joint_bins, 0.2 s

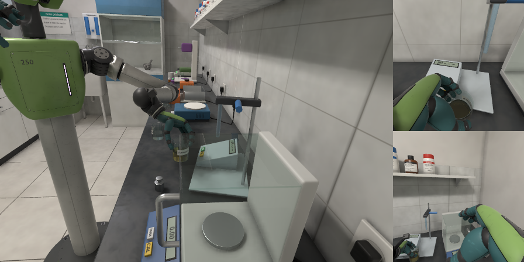R joints 65 26 -11 115 69 -87 48, 506 -90 474, 13 72 -68, 87 24 42, 96, tips 15 -12 123, 21 106 124, 4 106 125, -13 107 122, -28 104 102. L joints 47 52 -53 118 17 -95 129, 582 293 123, 56 -19 -81, -34 -94 -1, 55, tips 15 -10 124, 21 -79 125, 4 -81 125, -12 -76 122, -27 -76 109. Camera 1103 -111 469, -68 62 -40, 66 75 4

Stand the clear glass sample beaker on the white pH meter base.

128 128 128 128 128 128 128 255 128 128 128 128 128 128 128 128 128 128 128 128 128 128 128 135 109 127 105 118 109 137 107 128 128 128 128 128 128 128 128 128 128 128 128 128 128 128
